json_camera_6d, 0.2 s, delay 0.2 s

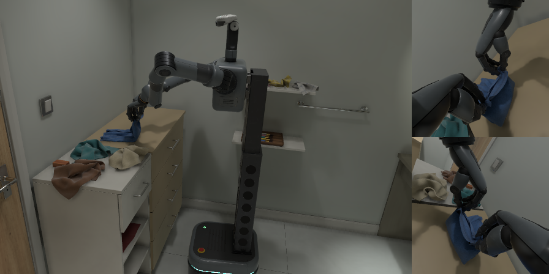R -405 -148 1995, -11 93 34, -82 11 -56, 0, tips 16 44 123, 25 62 124, 6 60 125, -13 56 121. L -405 -105 1888, -12 91 41, 84 31 -44, 0, tips 18 -44 121, 25 -59 124, 6 -58 124, -13 -54 120. Base. Camera 1735, 5 -92 -38
{"right": {"position": [-0.405, -0.148, 1.995], "rotation": [0.557, 0.344, -0.756, -0.823, 0.108, -0.557], "gripper": 0.000, "thumb": [0.016, 0.044, 0.123], "index": [0.025, 0.062, 0.124], "middle": [0.006, 0.060, 0.125], "ring": [-0.013, 0.056, 0.121]}, "left": {"position": [-0.405, -0.105, 1.888], "rotation": [0.524, -0.291, 0.800, 0.843, 0.306, -0.442], "gripper": 0.000, "thumb": [0.018, -0.044, 0.121], "index": [0.025, -0.059, 0.124], "middle": [0.006, -0.058, 0.124], "ring": [-0.013, -0.054, 0.120]}, "base": [0.000, 0.000, 0.000]}

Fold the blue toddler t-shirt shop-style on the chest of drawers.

{"right": {"position": [-0.445, -0.150, 1.994], "rotation": [0.559, 0.325, -0.763, -0.826, 0.137, -0.547], "gripper": 0.000, "thumb": [0.019, 0.062, 0.115], "index": [0.024, 0.054, 0.121], "middle": [0.006, 0.052, 0.122], "ring": [-0.014, 0.055, 0.121]}, "left": {"position": [-0.445, -0.107, 1.888], "rotation": [0.526, -0.310, 0.792, 0.847, 0.277, -0.454], "gripper": 0.000, "thumb": [0.019, -0.054, 0.117], "index": [0.024, -0.048, 0.120], "middle": [0.006, -0.054, 0.123], "ring": [-0.013, -0.054, 0.120]}, "base": [0.000, 0.000, 0.000]}
